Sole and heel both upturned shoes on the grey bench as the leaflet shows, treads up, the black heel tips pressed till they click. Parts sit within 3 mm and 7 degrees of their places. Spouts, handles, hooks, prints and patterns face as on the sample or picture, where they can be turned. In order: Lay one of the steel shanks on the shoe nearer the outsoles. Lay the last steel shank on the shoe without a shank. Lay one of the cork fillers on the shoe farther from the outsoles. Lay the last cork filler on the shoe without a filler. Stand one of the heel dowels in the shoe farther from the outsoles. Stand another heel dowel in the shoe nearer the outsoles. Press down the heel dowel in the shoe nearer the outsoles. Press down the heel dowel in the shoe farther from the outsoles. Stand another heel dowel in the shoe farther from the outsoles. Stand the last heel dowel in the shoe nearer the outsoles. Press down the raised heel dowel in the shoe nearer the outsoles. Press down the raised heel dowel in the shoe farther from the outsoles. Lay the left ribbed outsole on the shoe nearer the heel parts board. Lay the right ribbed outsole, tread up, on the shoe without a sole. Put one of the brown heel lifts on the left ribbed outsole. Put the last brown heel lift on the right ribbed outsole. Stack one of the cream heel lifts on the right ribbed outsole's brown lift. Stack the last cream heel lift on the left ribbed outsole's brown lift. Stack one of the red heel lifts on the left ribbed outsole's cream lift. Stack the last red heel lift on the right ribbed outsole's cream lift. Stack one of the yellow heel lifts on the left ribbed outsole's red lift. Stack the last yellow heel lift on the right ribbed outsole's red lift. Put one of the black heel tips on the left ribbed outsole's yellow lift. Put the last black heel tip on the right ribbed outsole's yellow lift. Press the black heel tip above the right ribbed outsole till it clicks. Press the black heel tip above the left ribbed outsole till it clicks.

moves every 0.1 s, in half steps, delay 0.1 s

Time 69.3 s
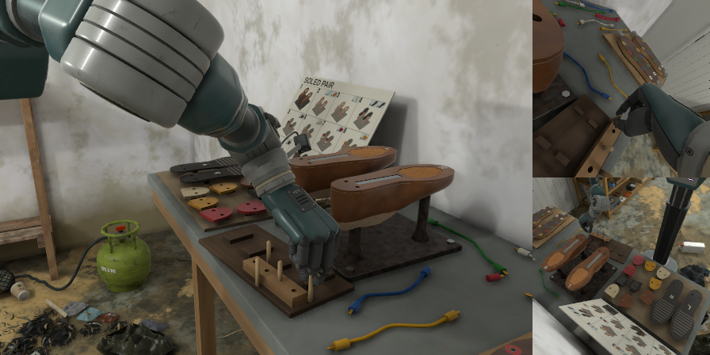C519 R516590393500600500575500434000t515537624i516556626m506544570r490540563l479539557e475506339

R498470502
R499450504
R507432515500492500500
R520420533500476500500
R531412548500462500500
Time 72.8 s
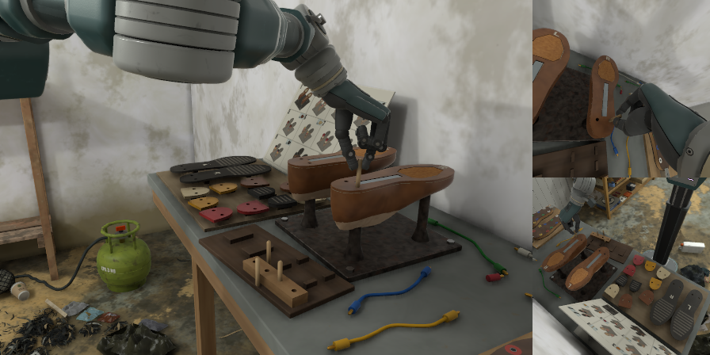C519 R537555423502600500600498506000t515537624i516556626m506544570r490540563l479539557e480500343

Rt500499500i500501500
R496498501t500498500i500502499
Rt500498500i500503499
Rt500497500i500503500
Rt500496500i499505500m500500502r500500501l500500501
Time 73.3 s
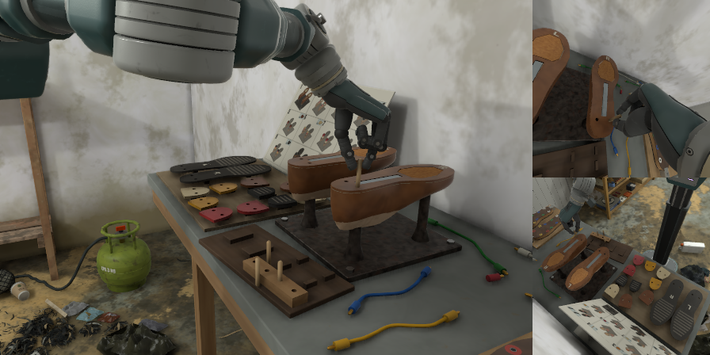C519 R537555423502600500600498506001t515535625i516558626m506544570r490540563l479539557e480500343

Rr500500502l500500502
Rm500500502r500500502
Rm500500502r500500502l500500502
R498490502m500500502
R496480501
R486470500m500500501
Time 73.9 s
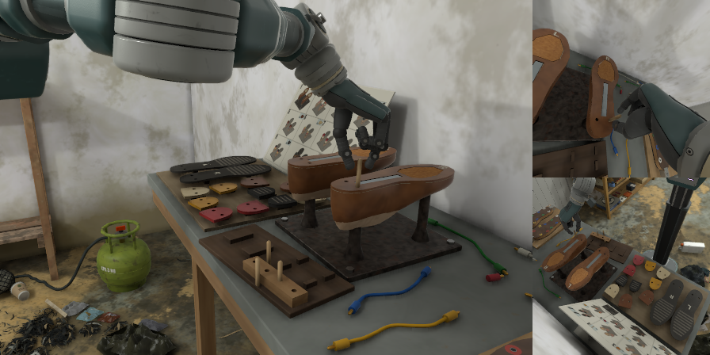C519 R537555423502600500600498506007t515531625i516563626m506544573r490540566l478539559e480500343

R471468497500502500500
R446492493500508500500
R421524489498516500500
R409548487498522500500
R407556488500526502500
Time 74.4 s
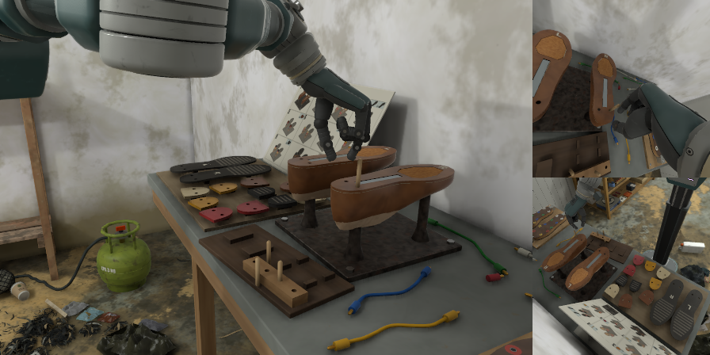C519 R527552421502600500600498500007t515531625i516563626m506544574r490540566l478539559e478499341

R411564489500528502500e501518504
R417570490500528502500e506524513
R428576492500526502500e509530515
R440578492500524502500e509534519
R459572495498518502500
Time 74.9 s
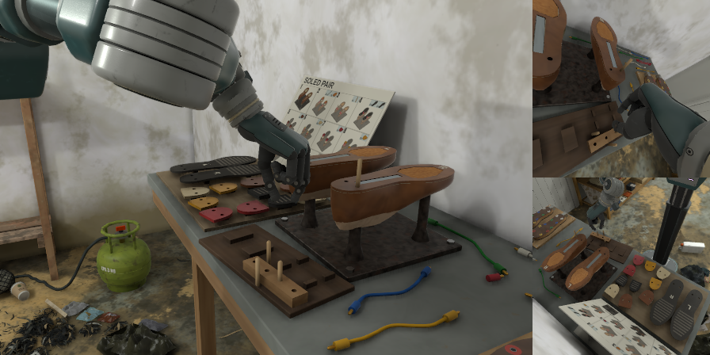C519 R503572418501600500597499474007t515531625i516563626m506544574r490540566l478539559e479507343

R475560498498512500500
R488542500
R494526501
R498512500
R498504500
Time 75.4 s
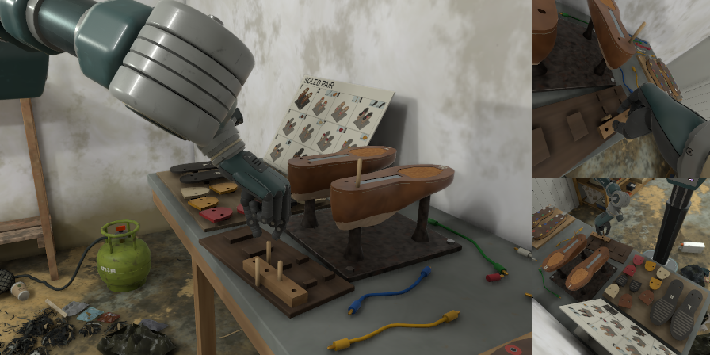C519 R499583417501600499594499467007t515531625i516563626m506544574r490540566l478539559e480512346

hold
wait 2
R499504504
R499510506
R500518510
R502522510
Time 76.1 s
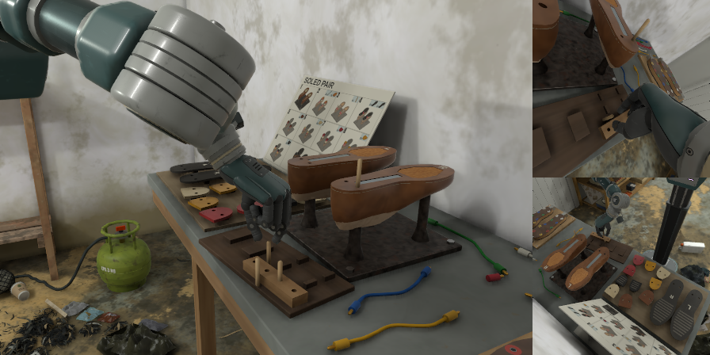C519 R499585417500600499594499467007t515531625i516563626m506544574r490540566l478539559e481513347

R502522510
R499516508
hold
hold
hold
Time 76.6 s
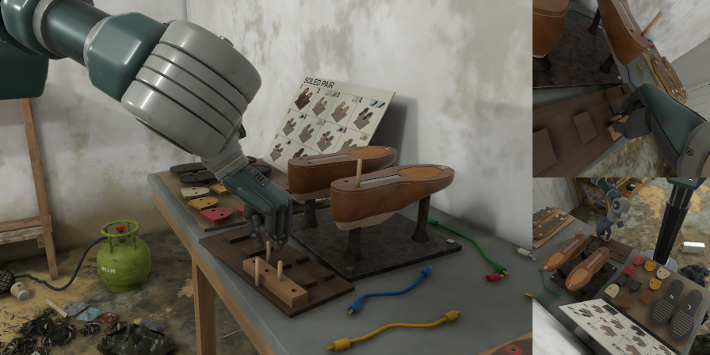C519 R500590419500600499594499467007t515531625i516563626m506544574r490540566l478539559e482516350

hold
R498500500
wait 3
Rt500506500i500494500
hold
Rt500506500i501493500
Rt500505500i501493500
Rt500502500
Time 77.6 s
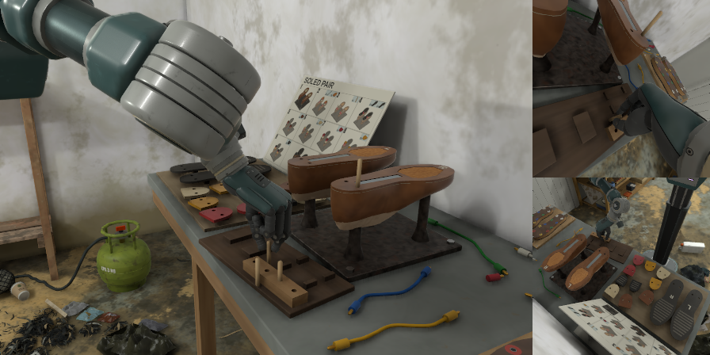C519 R500590419500600499594499467000t515536625i516557626m506544574r490540566l478539559e482516350

Rt501504498i501495498m500500499r500500499l501500499
Rm500500497r500500498l501500498
Rt500504498i500497498r500500497
R496494501m500500497l500501498
R496484501
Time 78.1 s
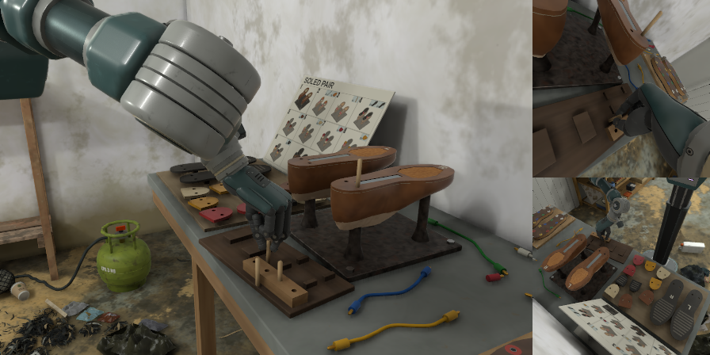C519 R500590419500600499594499467000t515537624i516555626m506544572r490540564l479539558e482516350

R498468502
R501452506
R507436519500496500500
R520428543500488500500e521474517
R531424564500480500500
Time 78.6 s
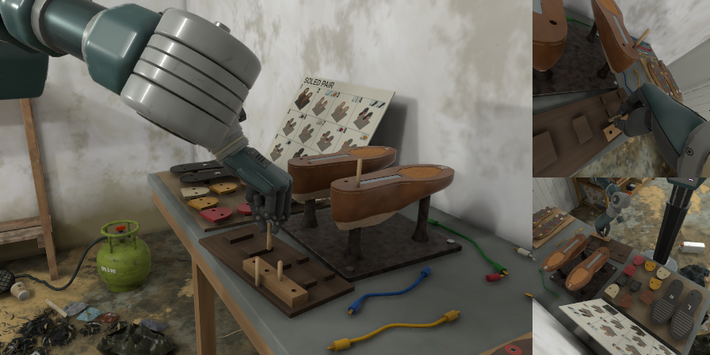C519 R501580421500600500595499468000t515537624i516556626m506544570r490540563l479540557e482513349

R537426573500476500500
R538428577500474500500
R538428577500472500500
R538432579500472500500
R538436579500474500500
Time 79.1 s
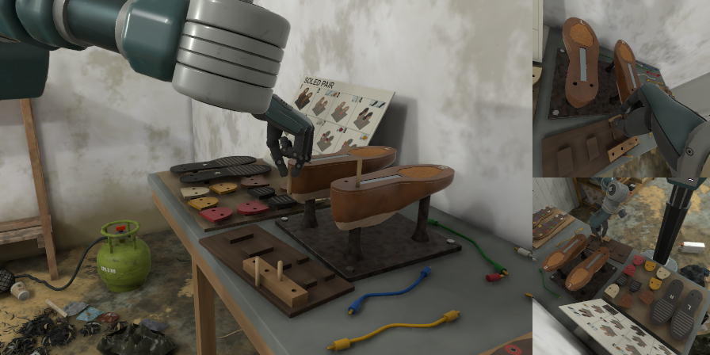C519 R511561439500600499599500489000t515537624i516556626m506544570r490540563l479540557e490508360

R535448573502480500500e524482547
R531466560502486500500e519484539
R519486541502492500500
R507506519500496498500
R499512504
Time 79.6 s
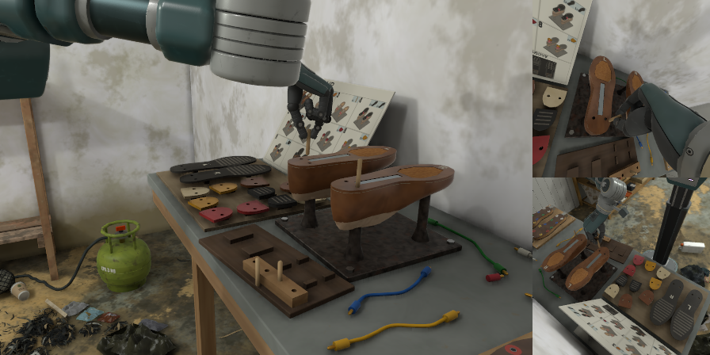C519 R520551457499600500600501506000t515537624i516556626m506544570r490540563l479540557e497504372

R496510501
hold
hold
hold
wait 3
R498504500
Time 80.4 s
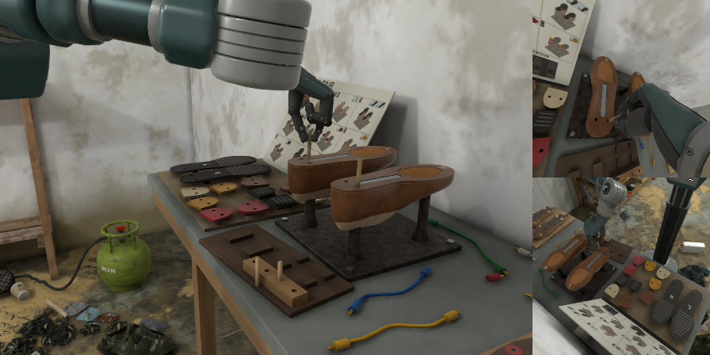C519 R520552457500600500600500506000t515537624i516556626m506544570r490540563l479540557e496505372

R500510500500500498500
R500512500
R498508500
R498506500
R498506500
